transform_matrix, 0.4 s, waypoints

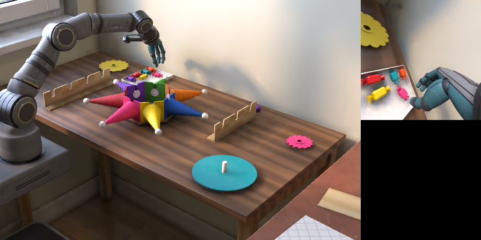R 669 -30 66, 7 -16 -98, 93 37 0, 25, tips 13 21 104, 18 58 105, 3 59 106. Base. Camera -764 -1356 844, 68 57 -46, 65 -76 1
matrix: -0.360 0.931 0.066 0.669 0.917 0.366 -0.160 -0.030 -0.173 0.003 -0.985 0.066; gripper: 0.025; thumb: 0.013 0.021 0.104; index: 0.018 0.058 0.105; middle: 0.003 0.059 0.106
base: 0.000 0.000 0.000

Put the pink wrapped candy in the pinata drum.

matrix: -0.360 0.931 0.064 0.667 0.915 0.366 -0.169 -0.024 -0.180 -0.002 -0.984 0.028
